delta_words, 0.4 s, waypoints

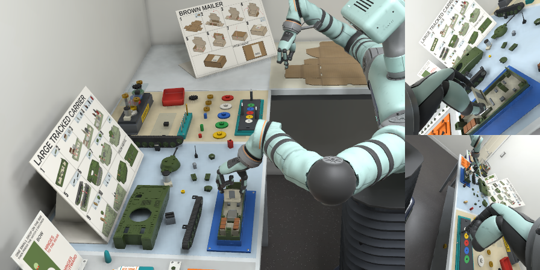R 228 718 1606, 0 100 0, -66 0 -75, 0, tips 18 37 68, 15 40 104, 5 36 62. L 7 825 1071, -1 100 0, 99 1 -14, 26, tips 12 -13 104, 12 -64 105, 5 -38 53. Base. Camera 919, -4 52 85, 100 9 0

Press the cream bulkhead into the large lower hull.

R right 0t500500500i500501500m500500500 L right 1 down 16 tipaway 0 close 15t501489498i502512498m500500500 B500500500
